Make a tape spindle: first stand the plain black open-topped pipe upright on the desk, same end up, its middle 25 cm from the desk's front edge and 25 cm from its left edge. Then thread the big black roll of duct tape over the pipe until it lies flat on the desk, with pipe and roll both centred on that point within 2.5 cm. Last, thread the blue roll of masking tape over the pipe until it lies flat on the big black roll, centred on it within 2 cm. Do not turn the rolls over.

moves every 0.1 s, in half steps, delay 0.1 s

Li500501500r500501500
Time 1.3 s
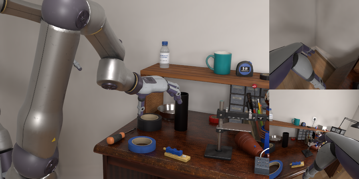C516 R519589529518585550588463530106t516488636i528615637m506616638r482616634 L432585636551585511562472426106t517512636i528385637m506384638r482384634

L518506498502502499500t500494501i499506501m500506500r501506500
L543514496505504497500t500489501i499511501m500512500r501512500
L569522492510506493500t500488501i499513500m500512500r501512500
L585526491512508492500t500495500i499505500m500505500r500505500
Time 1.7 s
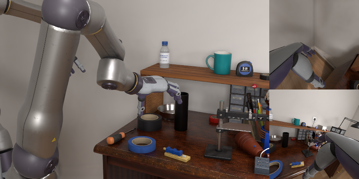C516 R519589529518585550588463530106t516488636i528615637m506616638r482616634 L438587635553584512560473424094t517504637i528394638m506393638r483392634

L594528490513510491500t500496500i500503500m500505500r500505500
L599530490513510491500t500497500i500501500m500502500
L596528489513508491500t500487501i499507501m500504500
L599530490513508491500t500499500i500500499m500501500
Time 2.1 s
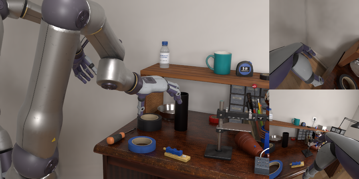C516 R519589529518585550588463530106t516488636i528615637m506616638r482616634 L459593633559579516552478418083t517498637i527399638m505398638r484399634

L598530488513510491500t500491500i500505500m500504500
L598530488513510491500t500505499i500498499m500501500
L599528490515508490500i500499500
L595528492513508491500m500499500
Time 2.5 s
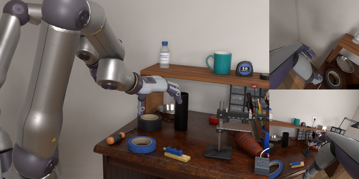C516 R519589529518585550588463530106t516488636i528615637m505616638r482616634 L481599631565573519545483412075t517493637i527402638m506401638r484399634

L596530489513510491500m500499500
L597532491513510491500
L597530491515508490500
L597530491515508490500
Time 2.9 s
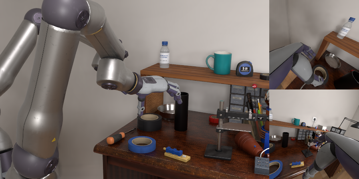C516 R519589529518585550588463530106t516488636i528615637m505616638r482616634 L503605629571567521538489408081t517497637i527400638m506400638r484399634

L594528490513508491500
L593528491513508491500
L588526492513508491500
L575522493512508492500
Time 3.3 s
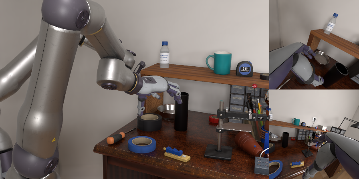C516 R519589529518585550588463530106t516488636i528615637m506616638r482616634 L524611627577560523531497405081t517497637i527400638m506400638r484399634

L547514498507504496500
L519506499
L503500501502500499500
hold
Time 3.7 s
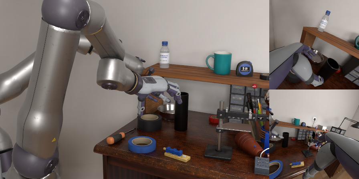C516 R519589529518585550588463530106t516488636i528615637m505616638r482616634 L533614626579557523528500404081t517497637i527400638m505400638r484399634

hold
L503502501
L521516506
L540532509
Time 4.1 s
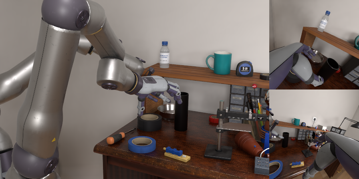C516 R519589529518585550588463530106t516488636i528615637m505616638r482616634 L533614626579557523528500404081t517497637i527400638m506400638r484399634

L555546514
L564550517
L567554518
L560548515
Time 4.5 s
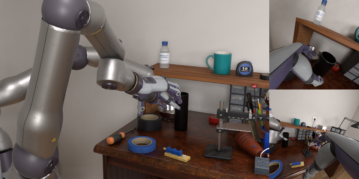C516 R519589529518585550588463530106t516488636i528615637m506616638r482616634 L546624629579557523528500404081t517497637i527400638m505400638r484399634

L544536512
L532526508
L516514506
hold
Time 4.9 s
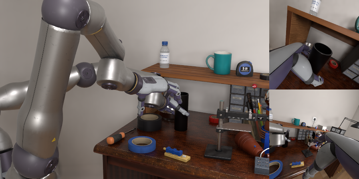C516 R519589529518585550588463530106t516488636i528615637m506616638r482616634 L555632631579557523528500404081t517497637i527400638m506400638r484399634

L500500500
hold
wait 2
Lt500494500i499506500m500506500r500505500
Lt500488500i499511500m500511500r501511500
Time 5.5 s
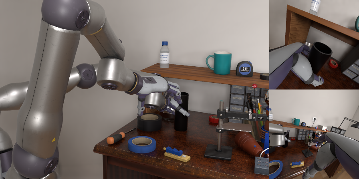C516 R519589529518585550588463530106t516488636i528615637m506616638r482616634 L555632631579557523528500404081t517497637i527400638m505400638r484399634

Lt500487500i499512500m500512500r501512500
Lt500488500i499512500m500512500r501512500
Lt500499500i500501500m500501500r501506500
Lt500496500i500502500m500501500r500504500
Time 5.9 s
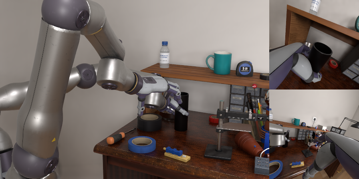C516 R519589529518585550588463530106t516488636i528615637m506616638r482616634 L555632631579557523528500404054t517484637i526414638m505413638r485413634

Lt500489499i500504499m500502499
Lt501484498i499508499m500504499r500503499
Lm500504499
Lt500484497i499509499m500508498
hold
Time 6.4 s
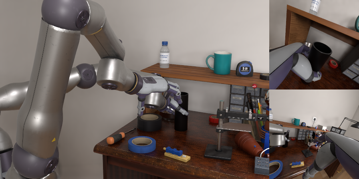C516 R519589529518585550588463530106t516488636i528615637m505616638r482616634 L555632631579557523528500404050t517481637i525416638m506413638r485414633

Lm500508499
Lt500484498
L499490498500504500500
L496476493500508500500
L486466483500514500500
L475472462498518501500
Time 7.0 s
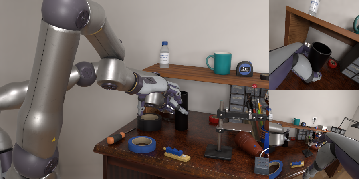C516 R519589529518585550588463530106t516488636i528615637m505616638r482616634 L555630631580557521526500403050t517482637i525417638m506414638r485414633

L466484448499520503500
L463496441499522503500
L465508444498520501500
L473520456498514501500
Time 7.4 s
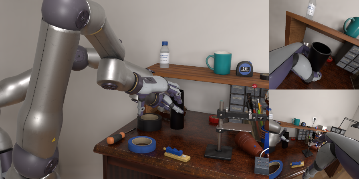C516 R519589529518585550588463530106t516488636i528615637m506616638r482616634 L548626620581558509511500401050t517482637i525417638m505414638r485414633

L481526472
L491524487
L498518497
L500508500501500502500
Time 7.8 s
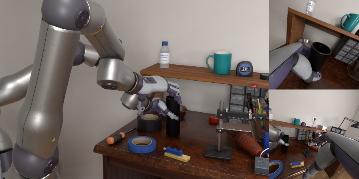C516 R519589529518585550588463530106t516488636i528615637m506616638r482616634 L544631613582558503504500400050t517482637i525417638m506414638r485414633

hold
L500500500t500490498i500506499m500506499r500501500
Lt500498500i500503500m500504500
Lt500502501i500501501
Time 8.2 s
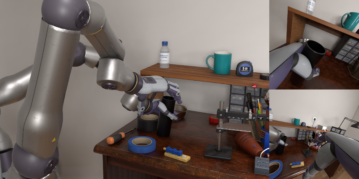C516 R519589529518585550588463530106t516488636i528615637m506616638r482616634 L544632613581558503504500400027t517467635i525425637m506421637r485416633

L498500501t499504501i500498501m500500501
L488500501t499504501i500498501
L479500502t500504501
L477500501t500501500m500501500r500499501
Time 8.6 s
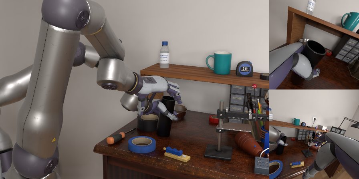C516 R519589529518585550588463530106t516488636i528615637m506616638r482616634 L543632613581558503504500400030t517471636i525424638m506423637r485416633

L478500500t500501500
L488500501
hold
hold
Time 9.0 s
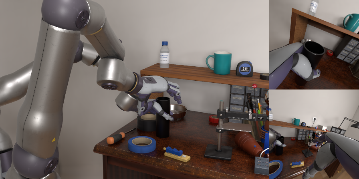C516 R519589529518585550588463530106t516488636i528615637m506616638r482616634 L539632613581558503504500400033t517473636i525424638m505424637r485414634

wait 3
Lt500501500i500499500m500499500r500499500
Lt500502500i500498500m500498500r500498500
Lt500503500i500497500m500497500r500497500
Lt500504500i500496500m500496500r500496500
Lt500509500i501491500m500491500r499492500
Lt500514500i501487500m500486500r499488500
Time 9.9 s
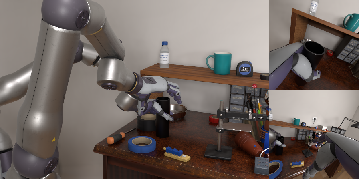C516 R519589529518585550588463530106t516488636i528615637m505616638r482616634 L539632613581558503504500400040t517477636i525420638m505420637r485411634

Lt500518500i502484500m500483500r499484500
Lt500516500i501485500m500484500r499486500
Lr499493499
Lr500499499
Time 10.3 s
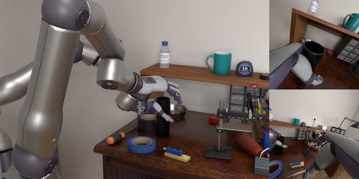C516 R519589529518585550588463530106t516488636i528615637m505616638r482616634 L539632613581558503504500400078t516496636i527401638m505401638r483393634

Lr500503500
Lr500504500
Lr500504500
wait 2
L487500499
L476500497499500503500
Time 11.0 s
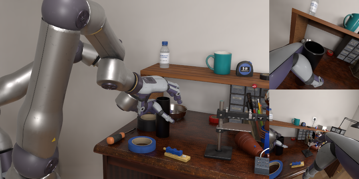C516 R519589529518585550588463530106t516488636i528615637m505616638r482616634 L539632613581558503504500400084t516499636i527399638m506398638r484398634

L472498497
L474498498499500503500
L484500498
hold
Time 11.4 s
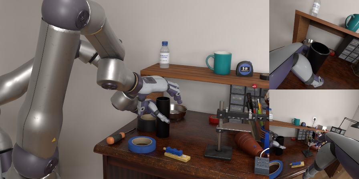C516 R519589529518585550588463530106t516488636i528615637m506616638r482616634 L533632613580560503504500400084t516499636i527399638m506398638r484398634

hold
Lt500492500i499506500m500506500r501506500
Lt500487500i499511500m500511500r501512500
Lt500486500i499512500m500512500r501512500
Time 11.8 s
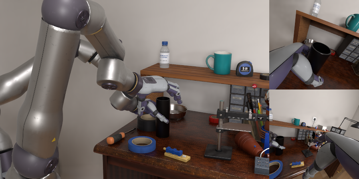C516 R519589529518585550588463530106t516488636i528615637m506616638r482616634 L533632612580560503504500400077t517495636i527402638m505401638r484401634

Lt500488500i499512500m500512500r501512500
Lt500499500i500501500m500501500r500505500
Lt500496500i500502500m500501500r500503500
Lt501488499i500505499m500503499r500503500
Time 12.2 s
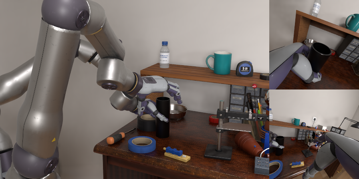C516 R519589529518585550588463530106t516488636i528615637m506616638r482616634 L533632612580560503504500400056t517484637i526412638m505411638r485413634

Lt501482498i499510499m500506499
hold
Lt500484497i499509499m500508499r500503499
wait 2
L502482499r500503500
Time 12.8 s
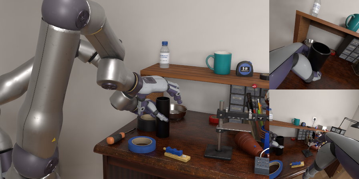C516 R519589529518585550588463530106t516488636i528615637m506616638r482616634 L533632612580560503504500400050t517480637i525416638m506413638r485414633

L509468499501500502500
L532468501
L550482500499500503500
L548504500
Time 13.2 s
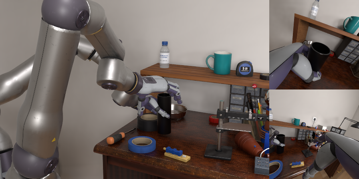C516 R519589529518585550588463530106t516488636i528615637m506616638r482616634 L536627612580561504504500400050t517481636i525416638m506413638r485414634

L534522501
L517526501
L506522501
L500512500
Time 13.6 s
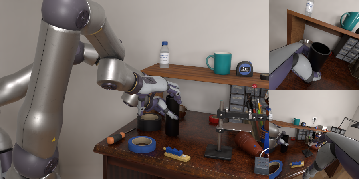C516 R519589529518585550588463530106t516488636i528615637m506616638r482616634 L544630612579562503504500400050t517481636i525416638m505413638r485414634

hold
hold
hold
Lt503509500i501493500m500494500r499493500
Lt506509502m500492501
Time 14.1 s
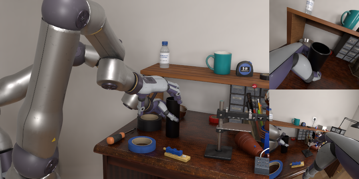C516 R519589529518585550588463530106t516488636i528615637m505616638r482616634 L544632612579561503504500400050t517481636i525416638m505413638r485414634

Lt505512501i501492500m500492501r499492500
Lt505513501i501492500m500492501r499492500
Lt501513500i501492500m500492501r499492500
Lt499512499i501492499m500492500r499492500
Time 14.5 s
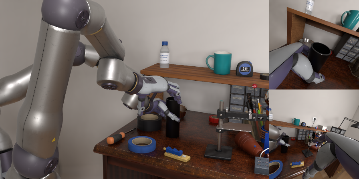C516 R519589529518585550588463530106t516488636i528615637m505616638r482616634 L544632612579561503504500400074t523495638i526406638m506403639r484404634

Lt498512498i501492499m500492500r499492499
Lt498512498m500492500r499492499
Lt498510498m500492499r499492499
Lt498509497m500492499r499492499
